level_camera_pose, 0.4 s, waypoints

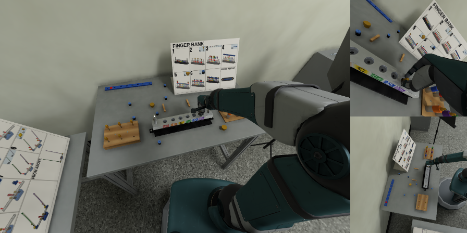R 130 545 445, 0 100 0, -9 0 100, 2, tips 15 35 124, 16 60 125, 7 44 65. Base. Head 5 53. Camera 1424, 0 79 61, 100 0 0
R533636361500600500491500600002t500500500i500500500m500500500 B500500500 E500500

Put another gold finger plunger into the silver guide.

R533636361500600500492500600008t500496500i499502500m500501503
